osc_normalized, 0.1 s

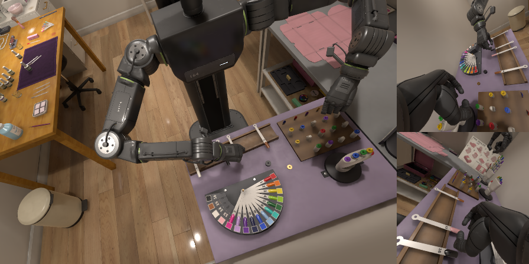R 389 -29 67, -17 4 -99, 23 97 0, 6, tips 14 26 90, 15 53 92, 5 37 62, -8 34 55, -18 33 50. L 416 283 210, 0 0 -100, -59 80 0, 7, tips 14 -25 91, 15 -53 92, 6 -36 63, -8 -34 55, -18 -33 50. Base. Camera 684 -107 809, -51 -2 -86, 30 93 -20

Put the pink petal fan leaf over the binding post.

[-0.106, 0.026, -0.044, 0.000, -0.008, 0.093, 0.86, 0.000, 0.000, 0.000, 0.000, 0.000, 0.000, 0.000, 0.000, 0.000, 0.000, 0.000, 0.000, 0.000, 0.000, 0.000, 0.000, 0.000, 0.000, 0.000, 0.000, 0.000, 0.84, 0.000, 0.000, 0.000, 0.000, 0.000, 0.000, 0.000, 0.000, 0.000, 0.000, 0.000, 0.000, 0.000, 0.000, 0.000, 0.000, 0.000, 0.000]
